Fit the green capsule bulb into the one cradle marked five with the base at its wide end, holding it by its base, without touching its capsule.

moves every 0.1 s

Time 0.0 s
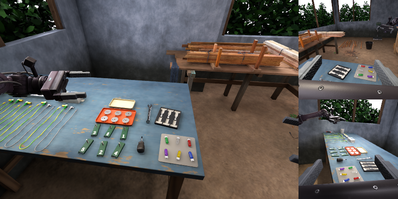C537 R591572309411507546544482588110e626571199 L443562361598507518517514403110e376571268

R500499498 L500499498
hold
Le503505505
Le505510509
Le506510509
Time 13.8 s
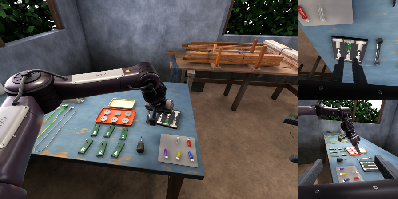C537 R591573309411507546544482588110e625571199 L516612374524586544407508536017e429544319

hold
hold
hold
hold
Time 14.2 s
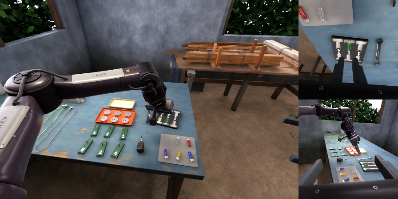C537 R591573308411507546544482588110e625571199 L516612374524587544407508536017e429544319

hold
hold
hold
hold
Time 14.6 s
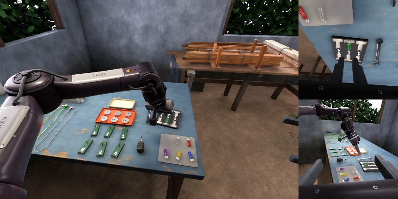C537 R591573308411507546544482588110e625571199 L516612374524587544407508536017e429544319

done
